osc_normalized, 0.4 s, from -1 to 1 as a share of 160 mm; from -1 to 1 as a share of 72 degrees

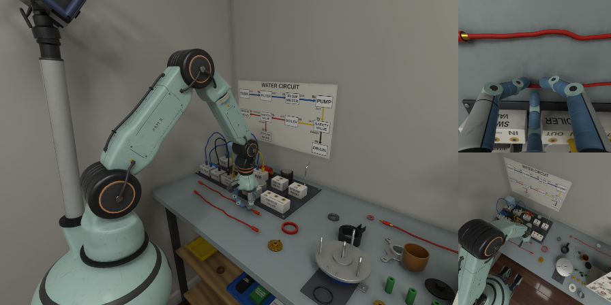R 440 -21 22, 0 0 -100, 48 88 0, 20, tips 0 -19 147, 15 9 146, -15 9 146. Base. Camera -154 -593 590, 62 69 -38, 73 -68 -5

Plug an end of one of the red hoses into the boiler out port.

[0.001, -0.001, -0.057, 0.000, 0.000, 0.000, 0.72, 0.000, 0.014, -0.001, -0.010, -0.007, -0.001, 0.012, -0.008, -0.001, 0.000, 0.000, 0.000]
